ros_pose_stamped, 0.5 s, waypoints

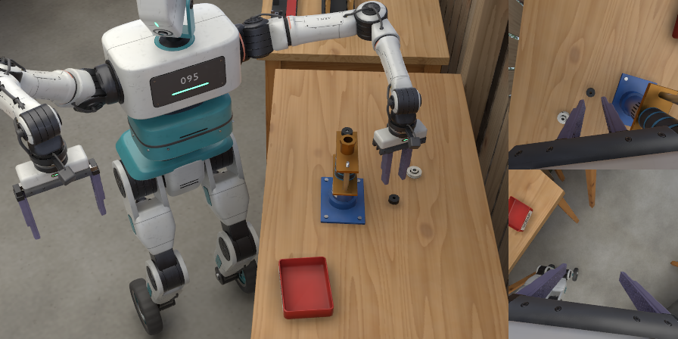R 472 -407 1193, 0 0 -100, 0 -100 0, 128. L 469 433 918, 0 0 -100, -12 -99 0, 40. Camera 1532 -491 2301, -64 31 -70, 45 89 -2
right_pose: {position: {x: 0.4719, y: -0.4071, z: 1.1932}, orientation: {x: -1.000, y: 0.000, z: 0.000, w: 0.000}}
right_gripper: {position: 0.1280}
left_pose: {position: {x: 0.4694, y: 0.4329, z: 0.9175}, orientation: {x: -0.998, y: 0.058, z: -0.002, w: 0.000}}
left_gripper: {position: 0.0397}

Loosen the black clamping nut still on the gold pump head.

right_pose: {position: {x: 0.4721, y: -0.4070, z: 1.1932}, orientation: {x: -1.000, y: 0.001, z: 0.000, w: 0.000}}
left_pose: {position: {x: 0.4293, y: 0.4016, z: 1.0139}, orientation: {x: -0.938, y: 0.348, z: -0.003, w: 0.002}}
